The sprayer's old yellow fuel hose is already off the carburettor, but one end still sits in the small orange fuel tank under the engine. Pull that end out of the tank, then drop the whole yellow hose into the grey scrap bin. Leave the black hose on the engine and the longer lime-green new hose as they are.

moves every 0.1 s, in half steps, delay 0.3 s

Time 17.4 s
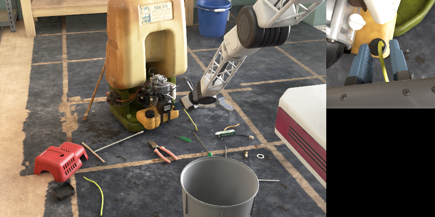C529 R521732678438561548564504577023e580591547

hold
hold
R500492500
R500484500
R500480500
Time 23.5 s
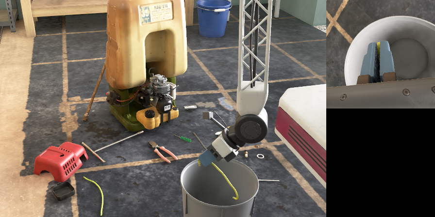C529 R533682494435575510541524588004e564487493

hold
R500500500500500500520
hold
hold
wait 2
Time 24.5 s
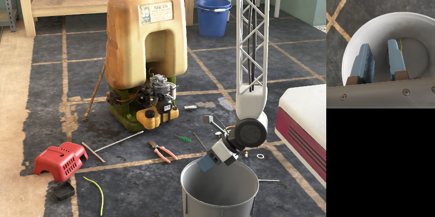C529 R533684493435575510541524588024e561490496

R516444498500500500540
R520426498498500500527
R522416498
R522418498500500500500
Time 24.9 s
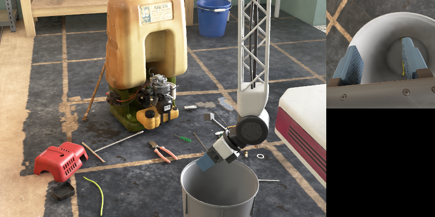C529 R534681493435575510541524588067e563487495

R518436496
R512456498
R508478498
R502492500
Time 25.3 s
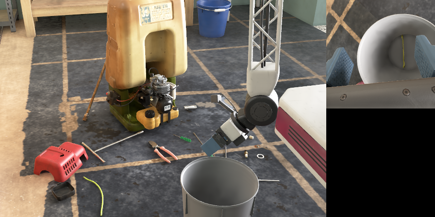C529 R539664493435575510541524588094e569470492

hold
hold
hold
hold
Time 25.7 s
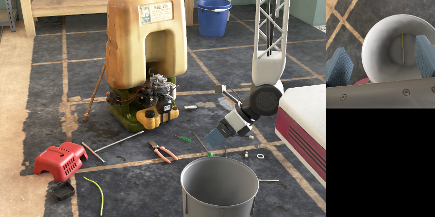C529 R541658492435575510541524588094e572464490

hold
hold
hold
hold
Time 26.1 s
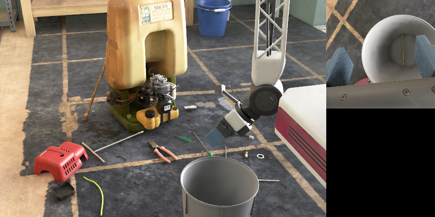C529 R540658492435575510541524588094e572464490

hold
hold
hold
hold
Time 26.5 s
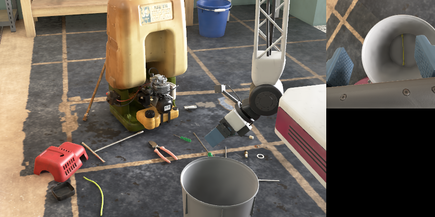C529 R540658492435575510541524588094e572464490

done
